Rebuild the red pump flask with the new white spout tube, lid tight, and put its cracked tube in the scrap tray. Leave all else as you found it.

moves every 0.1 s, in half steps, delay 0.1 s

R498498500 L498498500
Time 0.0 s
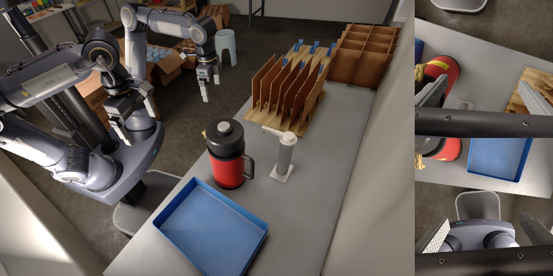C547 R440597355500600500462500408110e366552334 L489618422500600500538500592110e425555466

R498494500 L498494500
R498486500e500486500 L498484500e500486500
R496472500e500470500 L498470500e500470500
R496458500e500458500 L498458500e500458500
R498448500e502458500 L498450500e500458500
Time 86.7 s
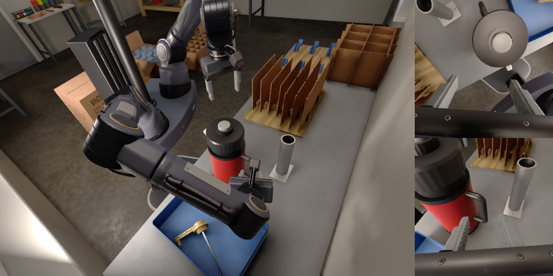C547 R517640337515557581598500481045e445567317 L501599389500600500406500466080e499537467

hold
hold
hold
R498500504
hold
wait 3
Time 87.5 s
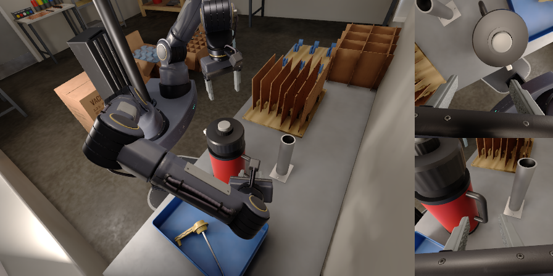C547 R517640338515557581598500481045e445567316 L501599389500600501406500466080e499537467

hold
hold
hold
hold
hold
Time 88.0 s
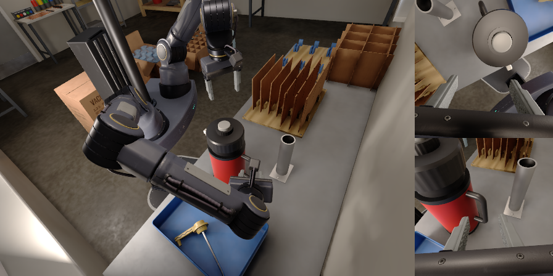C547 R517640338515557581598500481045e445567316 L501599389500600501406500466080e499537467

done
